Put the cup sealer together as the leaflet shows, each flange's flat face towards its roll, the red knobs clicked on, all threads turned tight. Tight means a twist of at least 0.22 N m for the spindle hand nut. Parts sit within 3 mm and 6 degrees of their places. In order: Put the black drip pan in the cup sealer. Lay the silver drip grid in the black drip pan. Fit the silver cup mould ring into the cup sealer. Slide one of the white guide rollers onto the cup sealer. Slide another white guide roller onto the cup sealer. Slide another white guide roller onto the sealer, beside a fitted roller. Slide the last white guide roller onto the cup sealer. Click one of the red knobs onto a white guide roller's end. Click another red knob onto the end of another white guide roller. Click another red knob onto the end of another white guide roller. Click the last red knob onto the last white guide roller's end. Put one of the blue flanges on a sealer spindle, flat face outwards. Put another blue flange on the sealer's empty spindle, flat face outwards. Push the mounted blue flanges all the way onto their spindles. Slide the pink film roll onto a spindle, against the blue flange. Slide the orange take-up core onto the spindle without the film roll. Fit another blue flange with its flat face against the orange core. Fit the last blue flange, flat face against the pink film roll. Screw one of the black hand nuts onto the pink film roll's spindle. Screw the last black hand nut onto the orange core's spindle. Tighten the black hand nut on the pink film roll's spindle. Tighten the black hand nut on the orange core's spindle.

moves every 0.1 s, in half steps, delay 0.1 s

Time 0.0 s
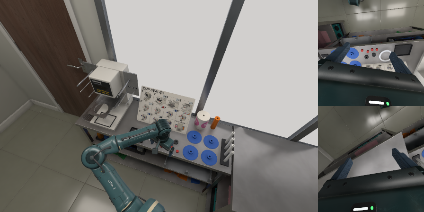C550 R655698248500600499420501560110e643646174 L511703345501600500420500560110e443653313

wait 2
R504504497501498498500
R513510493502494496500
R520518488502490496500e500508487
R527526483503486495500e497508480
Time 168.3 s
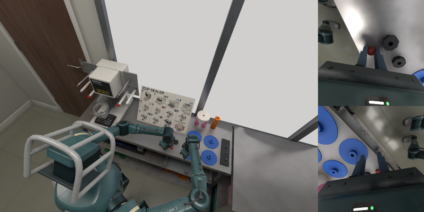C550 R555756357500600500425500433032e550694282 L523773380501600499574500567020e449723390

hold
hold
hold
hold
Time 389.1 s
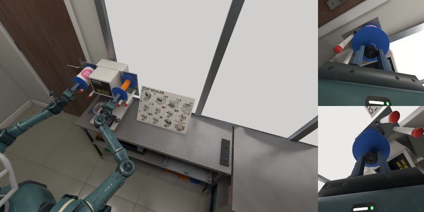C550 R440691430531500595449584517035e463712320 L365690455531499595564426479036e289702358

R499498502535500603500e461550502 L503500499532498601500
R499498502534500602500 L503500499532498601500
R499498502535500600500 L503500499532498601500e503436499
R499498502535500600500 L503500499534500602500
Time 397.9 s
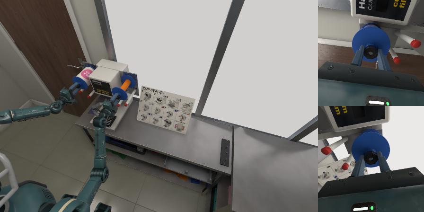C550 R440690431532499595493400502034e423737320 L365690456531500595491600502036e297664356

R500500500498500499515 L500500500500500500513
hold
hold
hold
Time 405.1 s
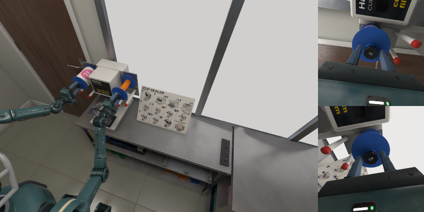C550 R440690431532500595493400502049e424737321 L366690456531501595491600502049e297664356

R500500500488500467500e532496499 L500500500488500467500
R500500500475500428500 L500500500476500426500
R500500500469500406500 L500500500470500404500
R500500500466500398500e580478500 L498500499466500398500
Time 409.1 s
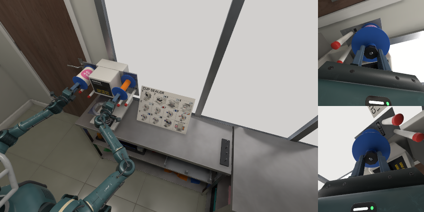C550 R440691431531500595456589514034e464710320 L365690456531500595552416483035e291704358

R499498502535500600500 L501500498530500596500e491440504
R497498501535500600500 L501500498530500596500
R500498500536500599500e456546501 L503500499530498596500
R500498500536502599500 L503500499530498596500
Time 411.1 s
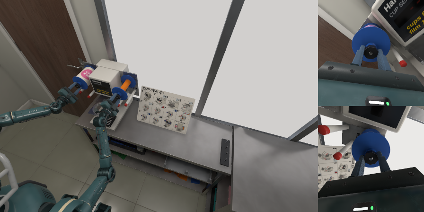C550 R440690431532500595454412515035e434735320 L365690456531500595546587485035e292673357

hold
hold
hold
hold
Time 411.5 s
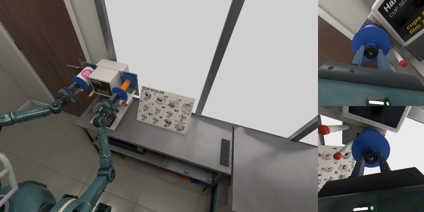C550 R440690431532500595455412515035e434735320 L365690456531500595546587485035e292673357

hold
hold
hold
hold
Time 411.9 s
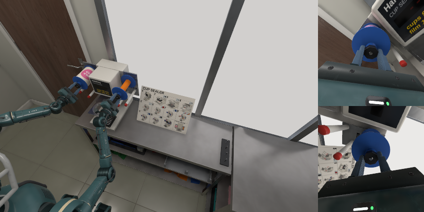C550 R440690431532500595455412515035e434735320 L365690456531500595546587485035e292673357

hold
hold
hold
hold
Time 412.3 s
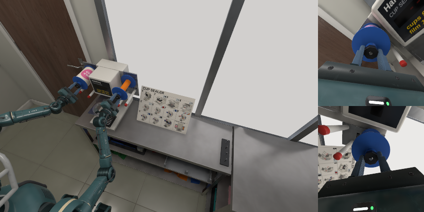C550 R440690431532500595455412515035e434735320 L365690456531500595546587485035e292673357

hold
hold
hold
hold
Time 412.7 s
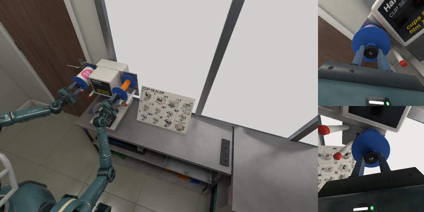C550 R440690431532500595455412515035e434735320 L365690456531500595546587485035e292673357

hold
hold
hold
hold
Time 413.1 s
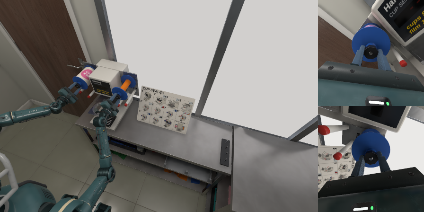C550 R440690431532500595455412515035e434735320 L365690456531500595546587485035e292673357

hold
hold
hold
hold
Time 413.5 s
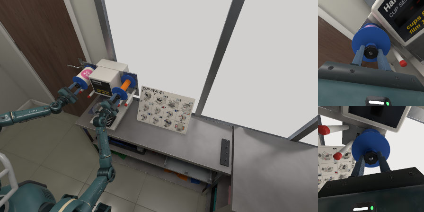C550 R440690431532500595455412515035e434735320 L365690456531500595546588485035e292673357

hold
hold
hold
hold
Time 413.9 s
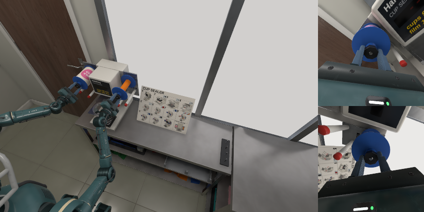C550 R440690431532500595455412515035e434735320 L365690456531500595546588485035e292673357

hold
hold
hold
hold
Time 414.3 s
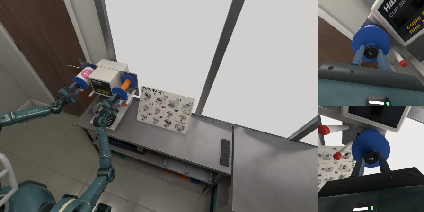C550 R440690431532500595455412515035e434735320 L365690456531500595546588485035e292673357

R500500500501500503521 L500500500501500503521
hold
hold
hold
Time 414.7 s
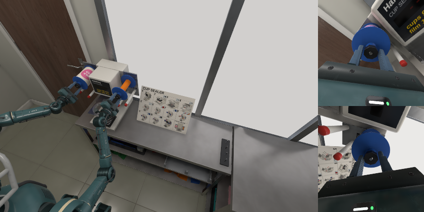C550 R440690431531500595455412515045e434735321 L365690456531500595545588485047e292673357

hold
hold
R497500496 L498500495
R495500488 L496500486
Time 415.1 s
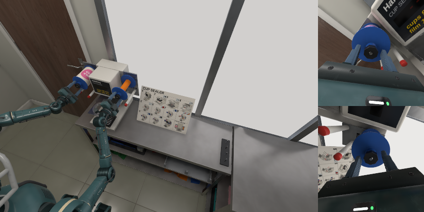C550 R440690431532500595456411515056e434735321 L365690456531500595545588485056e292673357

R490500472 L490500472
R485500451 L484500453
R481500433 L476502435e451484481
R482502420 L468504424e443486476
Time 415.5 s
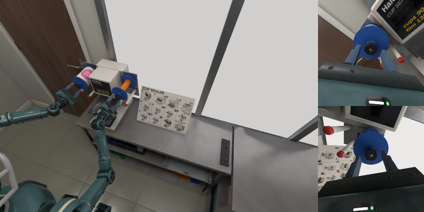C550 R438690425531500595456411515056e433739318 L364690450531500595545588485056e287671356

R487508409 L455508419e432492470
R502516403 L441516425
R513520409e522544442 L435520435
R517520425e523534449 L442520451
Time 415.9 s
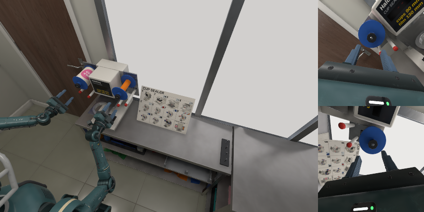C550 R436692407531500595456411514056e434748308 L354692434531500595545588485056e273670350

R514514449e516524461 L459516467
R509508475e508512481 L479508484
Re504504493 L493502496
hold
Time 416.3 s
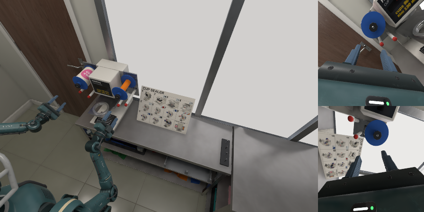C550 R438695395531500595456412514056e438754300 L345695426531500595545588485056e264672344

R500500500
L500502500
hold
hold
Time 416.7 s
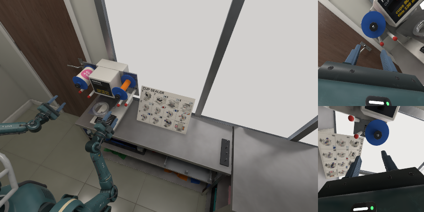C550 R438695395531500595456412515056e438754300 L345695426531500595545588485056e263672344

hold
hold
hold
hold
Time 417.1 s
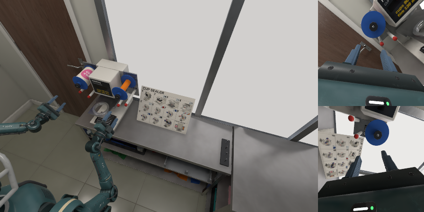C550 R438695395531500595456412515056e438754300 L345695426531500595545588485056e263672344

hold
hold
hold
hold
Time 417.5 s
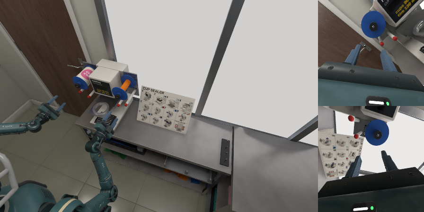C550 R438695395531500595456412515056e438754300 L345695426531500595545588485056e263672344

hold
hold
hold
hold
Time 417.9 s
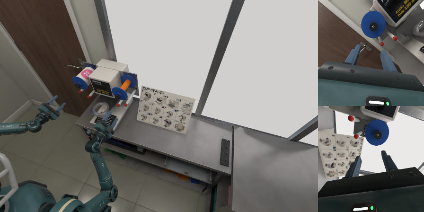C550 R438695395531500595456412515056e438754300 L345695426531500595545588485056e263672344

hold
hold
hold
hold
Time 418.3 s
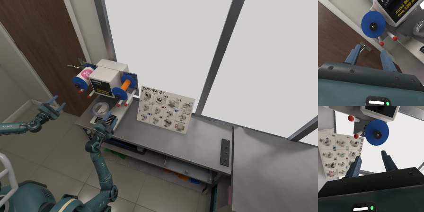C550 R438695395531500595456412515056e438754300 L345695426531500595545588485056e263672344

hold
hold
hold
hold
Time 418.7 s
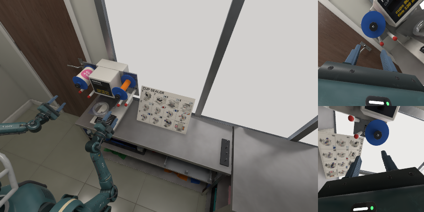C550 R438695395531500595456412515056e438754300 L345695426531500595545588485056e263672344

hold
hold
hold
hold
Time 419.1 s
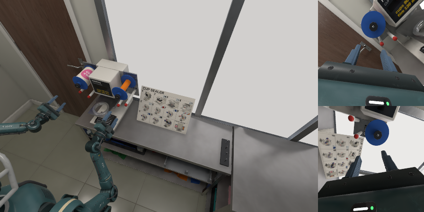C550 R438695395531500595456412515056e438754300 L345695426531500595545588485056e263672344

hold
hold
hold
hold
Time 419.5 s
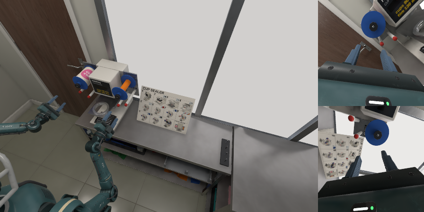C550 R438695395531500595456412515056e438754300 L345695426531500595545588485056e263672344

hold
hold
hold
hold
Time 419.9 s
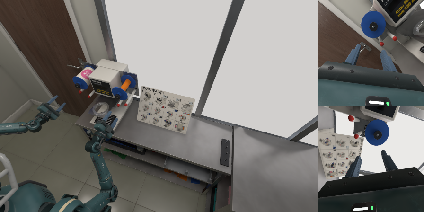C550 R438695395531500595456412515056e438754300 L345695426531500595545588485056e263672344

hold
hold
hold
hold
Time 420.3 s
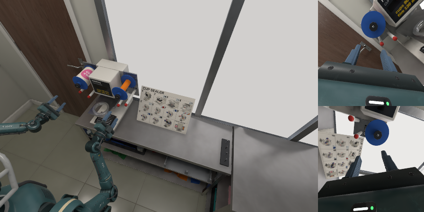C550 R438695395531500595456412515056e438754300 L345695426531500595545588485056e263672344

hold
hold
hold
hold
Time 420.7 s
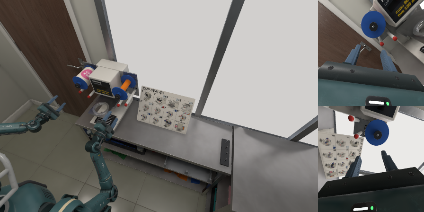C550 R438695395531500595456412515056e438754300 L345695426531500595545588485056e263672344

hold
hold
hold
hold
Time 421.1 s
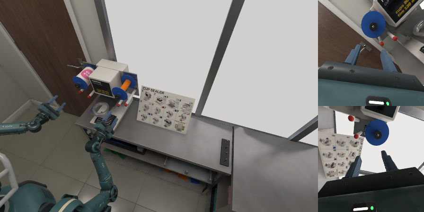C550 R438695395531500595456412515056e438754300 L345695426531500595545588485056e263672344

hold
hold
hold
hold
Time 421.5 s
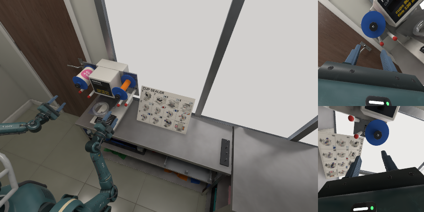C550 R438695395531500595456412515056e438754300 L345695426531500595545588485056e263672344

hold
hold
hold
hold
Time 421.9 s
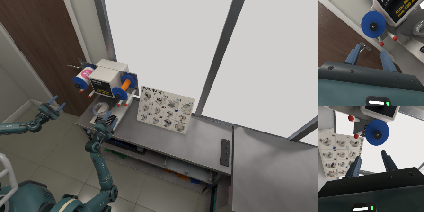C550 R438695395531500595456412515056e438754300 L345695426531500595545588485056e263672344

hold
hold
hold
hold
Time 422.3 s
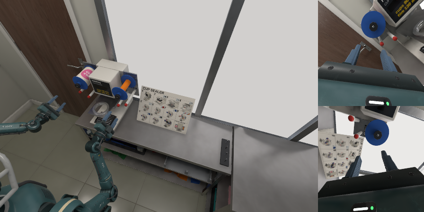C550 R438695395531500595456412515056e438754300 L345695426531500595545588485056e263672344

hold
hold
hold
hold
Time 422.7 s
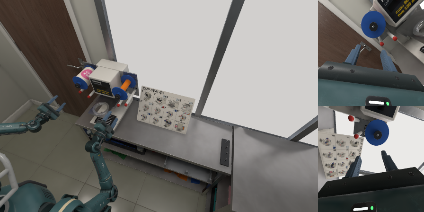C550 R438695395531500595456412515056e438754300 L345695426531500595545588485056e263672344

hold
hold
hold
hold
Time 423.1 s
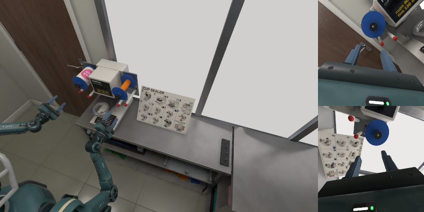C550 R438695395531500595456412515056e438754300 L345695426531500595545588485056e263672344

hold
hold
hold
hold
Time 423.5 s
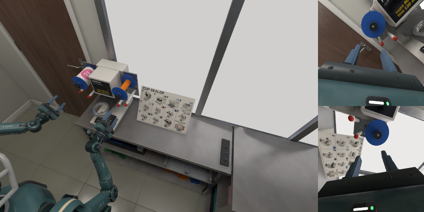C550 R438695395531500595456412515056e438754300 L345695426531500595545588485056e263672344

hold
hold
hold
hold
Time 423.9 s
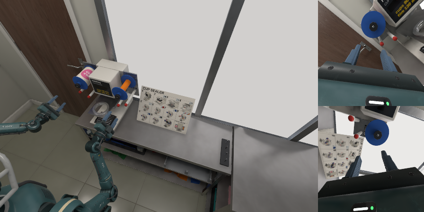C550 R438695395531500595456412515056e438754300 L345695426531500595545588485056e263672344

hold
hold
hold
hold
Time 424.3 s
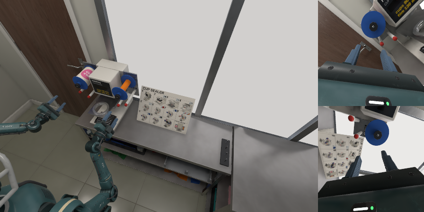C550 R438695395531500595456412515056e438754300 L345695426531500595545588485056e263672344

hold
hold
hold
hold
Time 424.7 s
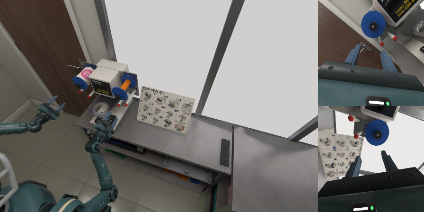C550 R438695395531500595456412515056e438754300 L345695426531500595545588485056e263672344

done
